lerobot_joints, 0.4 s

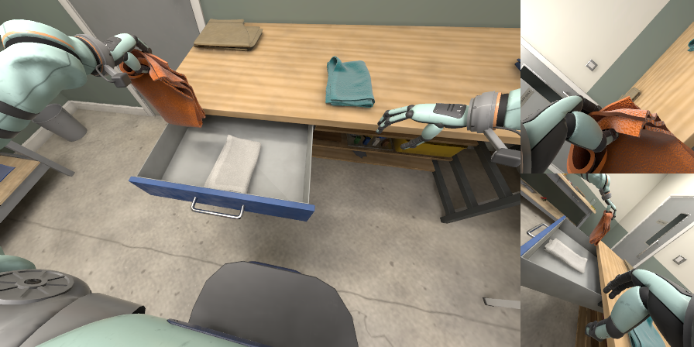R joints 48 76 -22 111 123 -65 -10, 524 -217 907, 11 22 -97, 44 86 25, 52, tips 13 7 105, 18 71 105, 3 71 105. L joints 28 85 3 116 69 -61 60, 589 386 991, 47 -1 -88, -88 0 -47, 5, tips 15 -36 102, 18 -53 106, 3 -54 104. Torso joints 142. Base. Head 12 46. Camera 205 16 1231, 47 14 -87, 19 -98 -5
{"right_j1.pos": 48.5, "right_j2.pos": 75.6, "right_j3.pos": -21.8, "right_j4.pos": 110.6, "right_j5.pos": 122.8, "right_j6.pos": -65.2, "right_j7.pos": -9.6, "right_grip.pos": 64, "right_thumb_x.pos": 12.7, "right_thumb_y.pos": 7.1, "right_thumb_z.pos": 104.5, "right_index_x.pos": 17.7, "right_index_y.pos": 71.4, "right_index_z.pos": 105.4, "right_middle_x.pos": 3.1, "right_middle_y.pos": 71.4, "right_middle_z.pos": 105.1, "left_j1.pos": 28.4, "left_j2.pos": 85.2, "left_j3.pos": 3.1, "left_j4.pos": 115.5, "left_j5.pos": 68.5, "left_j6.pos": -61.1, "left_j7.pos": 59.6, "left_grip.pos": 6, "left_thumb_x.pos": 14.9, "left_thumb_y.pos": -35.8, "left_thumb_z.pos": 102.4, "left_index_x.pos": 18.0, "left_index_y.pos": -53.0, "left_index_z.pos": 106.1, "left_middle_x.pos": 2.8, "left_middle_y.pos": -53.6, "left_middle_z.pos": 104.4, "t1.pos": 141.9, "forward.pos": 0.0, "left.pos": 0.0, "turn_left.pos": 0.0, "pan.pos": 11.5, "tilt.pos": 45.8}

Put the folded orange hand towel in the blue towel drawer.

{"right_j1.pos": 48.4, "right_j2.pos": 75.6, "right_j3.pos": -21.8, "right_j4.pos": 110.6, "right_j5.pos": 122.8, "right_j6.pos": -65.2, "right_j7.pos": -9.6, "right_grip.pos": 65, "right_thumb_x.pos": 12.8, "right_thumb_y.pos": 6.8, "right_thumb_z.pos": 104.5, "right_index_x.pos": 17.7, "right_index_y.pos": 71.6, "right_index_z.pos": 105.4, "right_middle_x.pos": 3.2, "right_middle_y.pos": 71.5, "right_middle_z.pos": 105.1, "left_j1.pos": 29.1, "left_j2.pos": 81.6, "left_j3.pos": -0.1, "left_j4.pos": 115.1, "left_j5.pos": 63.2, "left_j6.pos": -60.2, "left_j7.pos": 59.3, "left_grip.pos": 0, "left_thumb_x.pos": 18.8, "left_thumb_y.pos": -66.9, "left_thumb_z.pos": 82.2, "left_index_x.pos": 16.0, "left_index_y.pos": -23.5, "left_index_z.pos": 91.2, "left_middle_x.pos": 3.8, "left_middle_y.pos": -43.7, "left_middle_z.pos": 100.0, "t1.pos": 141.9, "forward.pos": -0.1, "left.pos": -0.1, "turn_left.pos": 0.0, "pan.pos": 11.5, "tilt.pos": 45.8}
